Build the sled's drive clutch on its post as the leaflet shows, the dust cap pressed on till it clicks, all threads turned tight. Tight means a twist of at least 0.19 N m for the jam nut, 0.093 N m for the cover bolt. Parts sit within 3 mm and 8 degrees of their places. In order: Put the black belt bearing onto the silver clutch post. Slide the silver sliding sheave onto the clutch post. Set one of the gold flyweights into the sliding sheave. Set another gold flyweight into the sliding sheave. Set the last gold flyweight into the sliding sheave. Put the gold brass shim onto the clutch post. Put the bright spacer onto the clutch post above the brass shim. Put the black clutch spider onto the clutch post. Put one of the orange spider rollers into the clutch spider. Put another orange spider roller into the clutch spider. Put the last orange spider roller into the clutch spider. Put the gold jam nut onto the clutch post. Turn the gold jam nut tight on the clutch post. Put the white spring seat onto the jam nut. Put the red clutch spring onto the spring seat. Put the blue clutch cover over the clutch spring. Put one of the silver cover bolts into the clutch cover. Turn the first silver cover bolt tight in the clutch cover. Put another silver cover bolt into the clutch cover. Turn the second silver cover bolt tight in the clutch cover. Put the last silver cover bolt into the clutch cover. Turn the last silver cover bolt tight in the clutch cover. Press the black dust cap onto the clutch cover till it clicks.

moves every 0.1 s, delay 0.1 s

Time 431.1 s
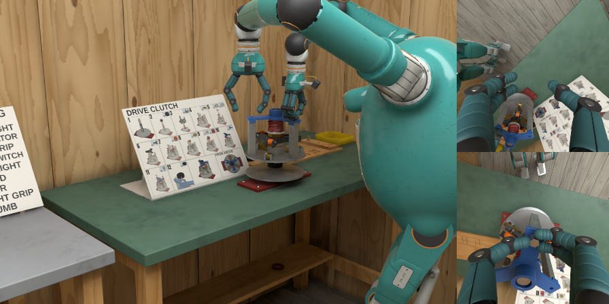C515 R553596697500600500429500430007t500488629i512510631m488512632e596511753 L514574633500600500400500508049t500534645i512467647m488467646e539508563

R500500501500557501500e503487493
R500500501500557501500
R500500501501557500500e501487491
R500500501500557500500
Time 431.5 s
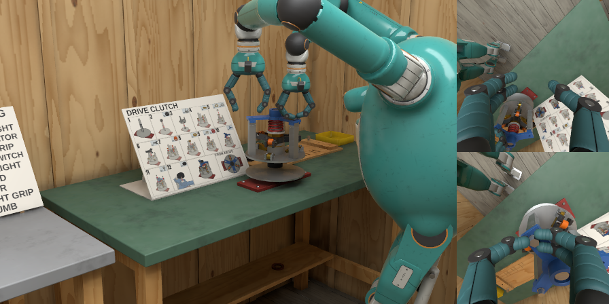C515 R553596697499600500400499508007t500487630i512510631m488512632e596506749 L514574633500600500400500508049t500534645i512467647m488467646e539508563

R500500501500557500500e502486489
R500500501501558500500
R500500501501557500500
R499500500500556501500e502485485
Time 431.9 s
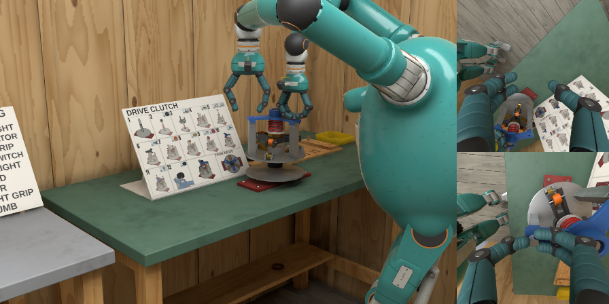C515 R553596697500600500442500581007t500487630i512510631m488512632e597500745 L514574633500600500400500508049t500534645i512467647m488467646e539508563

R499500500500552501500
R500500500501545500500t500507496i500496498m500492496
R500500500500535500500t500502499i500499500m500497499
R500500500500525500500t500499500i500501500m500501500
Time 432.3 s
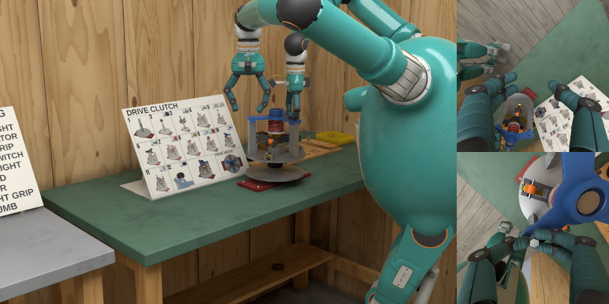C515 R552596697500600500511500599007t500487630i512510631m488512632e598495739 L514574633500600500400500508049t500534645i512467647m488467646e539508563

R500500500500513500500t500497500i500502500m500502500
Rt500496500i500504500m500504500
Ri500504500m500504500
R500500500501500500500i500504500
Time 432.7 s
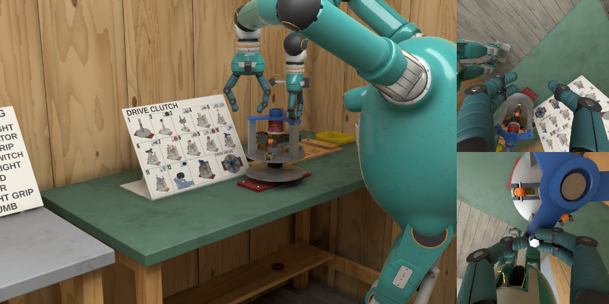C515 R552596697500600500528500596012t500484630i512512631m488515632e598495738 L514574633500600500400500508049t500534645i512467647m488467646e539508563

Ri500503500m500501499
R500500500500500500500
R500500500500498500500t500499500i500502500m500500499
R500500500500491500500e500500500
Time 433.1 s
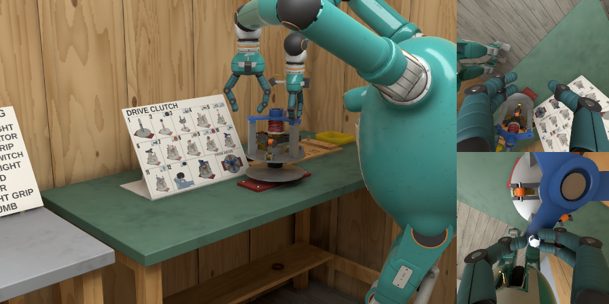C515 R552596697500600500528500596015t500483630i512515631m488516631e598495738 L514574633500600500400500508049t500534645i512467647m488467646e539508563

R501499500500481500500
R501499500499469500500
R501499500499460499500
R501500501500452499500e499511513
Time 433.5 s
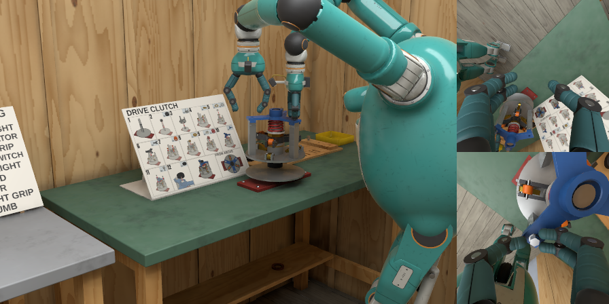C515 R553595697500600500492500600017t500483629i512516631m488516631e597498742 L514574633500600500400500508049t500534645i512467647m488467646e539508563

R501500501500447500500
R501500500500444500500
R501500501500444500500e499513512
R501500501499444499500
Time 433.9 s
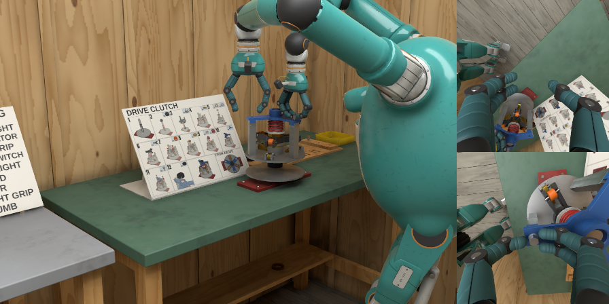C515 R553595697499600500422499563017t500483629i512516631m488516631e597503748 L514574633500600500400500508049t500534645i512467647m488467646e539508563

R501500501499444499500e499513510
R500500502500443499500
R500500501500443500500
R500501501500444500500e498512507
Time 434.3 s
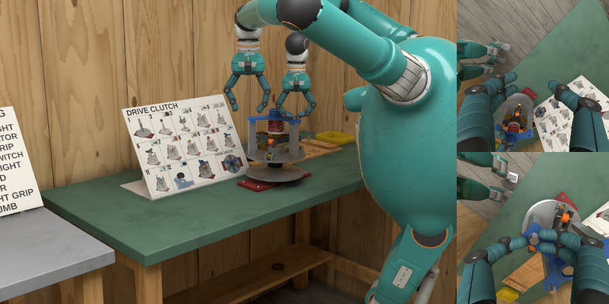C515 R553595698500600500402500483017t500483629i512516631m488516631e596510752 L514574633500600500400500508049t500534645i512467647m488467646e539508563

R499500501500444499500
R499500501500443499500e499510506
R499500501499443500500
R499500500499444500500
